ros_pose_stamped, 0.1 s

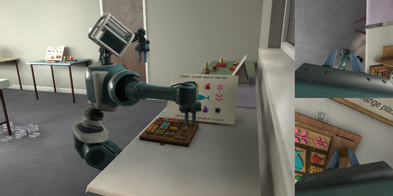R 393 -275 44, 0 0 -100, 96 -29 0, 27. L 427 371 324, 0 0 -100, 31 -95 0, 42. Base. Camera -380 -1307 580, 42 86 -29, 89 -45 -4
right_pose: {position: {x: 0.3926, y: -0.2749, z: 0.0443}, orientation: {x: -0.804, y: -0.595, z: 0.000, w: 0.002}}
right_gripper: {position: 0.0272}
left_pose: {position: {x: 0.4269, y: 0.3709, z: 0.3244}, orientation: {x: 0.988, y: 0.157, z: 0.002, w: 0.002}}
left_gripper: {position: 0.0419}
base: {forward: 0.0000, left: 0.0000, turn_left: 0.000}

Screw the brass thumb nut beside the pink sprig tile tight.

right_pose: {position: {x: 0.3932, y: -0.2753, z: 0.0444}, orientation: {x: -0.803, y: -0.595, z: 0.004, w: 0.000}}
right_gripper: {position: 0.0422}
left_pose: {position: {x: 0.4271, y: 0.3708, z: 0.3244}, orientation: {x: 0.988, y: 0.157, z: 0.002, w: 0.002}}
